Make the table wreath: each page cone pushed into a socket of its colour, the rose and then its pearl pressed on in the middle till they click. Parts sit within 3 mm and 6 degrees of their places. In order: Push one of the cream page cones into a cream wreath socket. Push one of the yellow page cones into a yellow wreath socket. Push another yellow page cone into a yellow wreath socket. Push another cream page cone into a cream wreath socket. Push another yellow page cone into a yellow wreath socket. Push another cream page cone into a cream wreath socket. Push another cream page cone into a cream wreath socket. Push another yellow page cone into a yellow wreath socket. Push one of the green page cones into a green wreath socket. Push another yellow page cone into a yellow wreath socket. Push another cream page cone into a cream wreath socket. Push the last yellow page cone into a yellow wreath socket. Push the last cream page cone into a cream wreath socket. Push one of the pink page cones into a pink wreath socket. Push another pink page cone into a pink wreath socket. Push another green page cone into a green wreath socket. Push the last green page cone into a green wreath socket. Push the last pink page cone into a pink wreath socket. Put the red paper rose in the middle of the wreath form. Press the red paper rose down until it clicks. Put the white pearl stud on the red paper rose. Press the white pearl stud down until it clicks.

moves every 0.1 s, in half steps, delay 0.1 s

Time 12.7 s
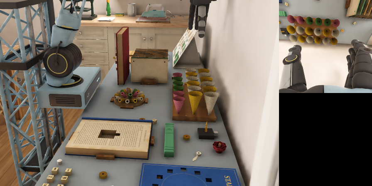C523 R568558570500600501507499600152t500408676i530590678m500590678r470590678e456470549

hold
R497504497500502500500
R493512494500504500500
R486528483500510500500
R479546473500514500500
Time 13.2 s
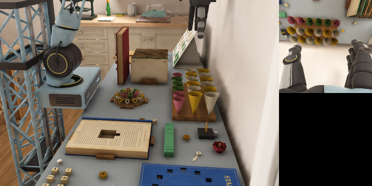C523 R567560569500600501511499599152t500408676i530590678m500590678r470590678e455470548

R472566460500522500500
R467582450500528500500
R464594445500532500500
R465598444500532500500
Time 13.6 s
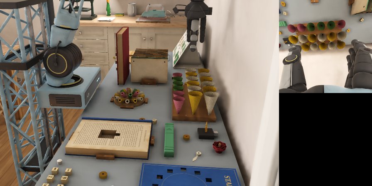C523 R561576560500600500528499596152t500408676i530590678m500590678r470590678e453469547

R469590449500530500500
R474574455500526500500
R481554467498518499500
R487534480498512499500
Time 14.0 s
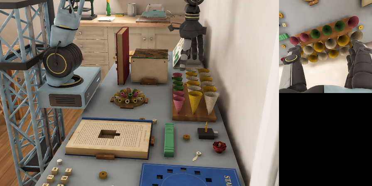C523 R555592551500600500546499589152t500408676i530590678m500590678r470590678e454469546

R493518489
hold
hold
hold
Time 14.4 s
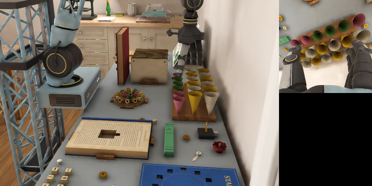C523 R555594549500600500548500588152t500408676i530590678m500590678r470590678e454469545

hold
Ri500501500r500501500
Ri500507497r500507497
Ri500517491r500517491
Ri500524487r500524487
Ri500522487r500522487
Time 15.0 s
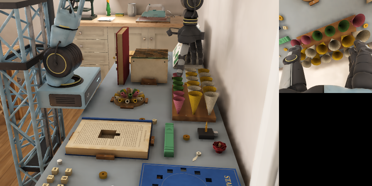C523 R555594549500600500548500588152t500408676i530605671m500590678r470605671e454469545

Ri500517488r500517488
hold
Ri500505495r500505495
Ri500505496r500505496
Rt500502500i500505495m500498500r500505495
R500504500t500506500m500495500
R500508500t500509500m500492500
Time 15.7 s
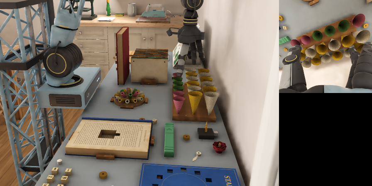C523 R555594549500600500548500588152t500410676i530620661m500588678r470620661e454469545

Rt500510500m500490500
Rt500510499m500490499
Rt500509499m500489499
Rt500507500m500489500
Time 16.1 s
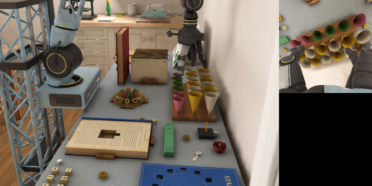C523 R555595549500600500548500588129t500422676i530619662m500575678r470619662e454469545

Rt500506500m500489500
Rt500506500m500489500
Rt500507500m500489500
Rt500508500m500489500e507492498
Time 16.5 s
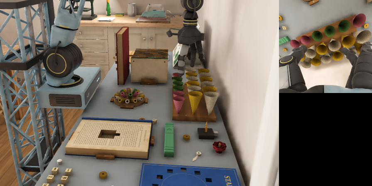C523 R555595549500600500548500588109t500429676i530619662m500561678r470619662e454469545

R500502500t500508499m500489500e511484497
Rt500509500m500488500e518478497
Rt500509500m500488500e520476497
Rt500509500m500488500e520470497
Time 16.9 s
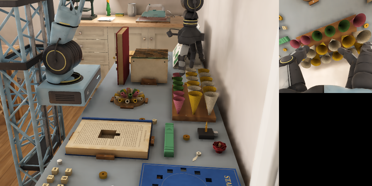C523 R555595549500600500548500588087t500438676i530619662m500548678r470619662e457465545

Rt500509500m500488500e522468496
Rt500509500m500488500e524466497
Rt500509500m500488500e526466497
Rt500510500m500488500e526466497
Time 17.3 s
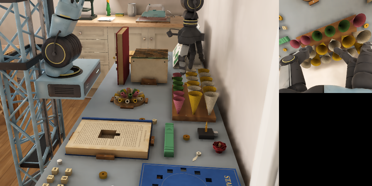C523 R555595549500600500548500588063t500447676i530619662m500534678r470619662e462459544

Rt500511500m500488500e524466497
R499498502t500512500m500488500e524470497
Rt500512500m500495500e520474496
Rt500512500m500495500e518478497
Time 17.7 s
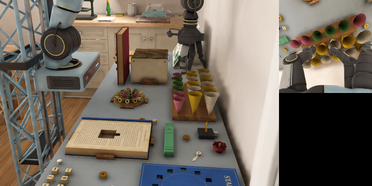C523 R555595549500600500548500588038t500460676i530619662m500521678r470619662e466453544

Rt500512500m500497500e513482498
R499498498t500513500
Rt500513500m500498500
Rt500504499m500492498r500505496
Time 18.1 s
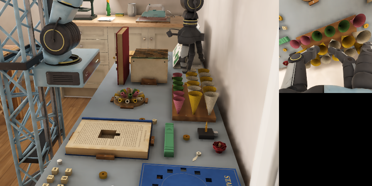C523 R555595549500600500548500588021t500474676i530619662m500518678r470619662e468450543

Rt500501500m500499500r500506495
Rt500502500
Rt500504499m500497499r500503497
Rt500513496i500502498m500483493r500498502
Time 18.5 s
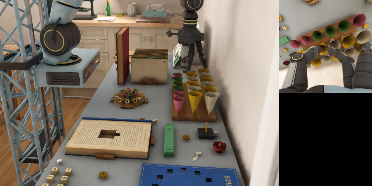C523 R555595549500600500548500588016t500477676i530619662m500516678r470624658e468450543

Rt500502500i500506495m500502500r500501499 B499500500
R500500500t500501501i500505496r500501499 B493500500
Rm500511504 B484500501
Ri500503497 B472500502
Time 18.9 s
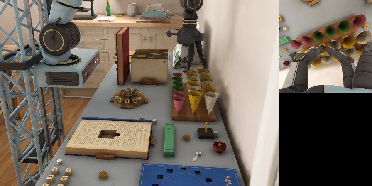C523 R552596549500600500548500588012t500480676i530623659m500516677r470624657e465450543

B462500502
B452500503
B444500503
B437500504
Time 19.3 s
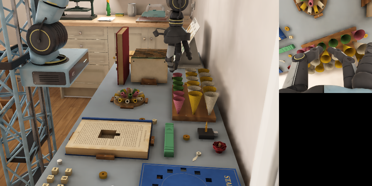C523 R534595552500600500547500588013t500480676i530624657m500517678r470625657e447450545

B432500504
B428500505
B426500505
B426500505
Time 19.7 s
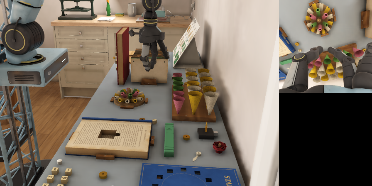C523 R506595555500600500546500589013t500480676i530624657m500517678r470625657e419450547

B429500504
B432500504
B437500504
B444500504
